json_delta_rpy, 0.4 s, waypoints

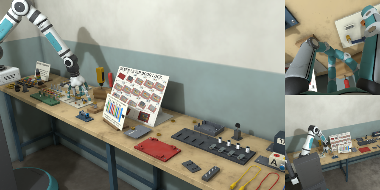R 387 -394 95, 19 -3 -98, 98 7 18, 0, tips 0 -6 132, 89 -29 145, 7 4 132, -6 5 132, -89 -29 145. Base. Camera -876 -1740 750, 77 53 -35, 55 -83 -5

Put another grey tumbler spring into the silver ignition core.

{"arm": {"position": {"x": -99.1, "y": -108.8, "z": -4.7}, "rotation": {"roll": -0.3, "pitch": -3.3, "yaw": -2.0}, "thumb": {"thumb_x": 0.0, "thumb_y": 10.0, "thumb_z": -8.1}, "index": {"index_x": 0.8, "index_y": -0.3, "index_z": -0.2}, "middle": {"middle_x": -11.0, "middle_y": -10.0, "middle_z": -13.0}, "ring": {"ring_x": 10.0, "ring_y": -11.0, "ring_z": -13.0}, "little": {"little_x": -1.0, "little_y": 0.0, "little_z": 0.0}}}
